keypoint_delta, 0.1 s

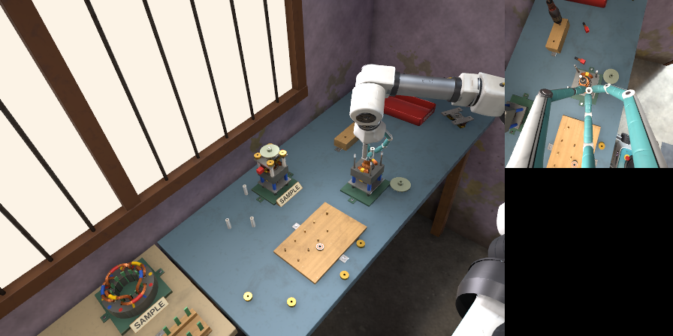R 256 792 865, 19 89 40, 51 26 -82, 9, tips 0 -12 200, 11 6 201, -8 3 199. Base. Camera 1004, -10 68 73, 99 15 0

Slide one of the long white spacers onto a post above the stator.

R500499503505509481495503495t500503499i496496498m501500500 B500500500
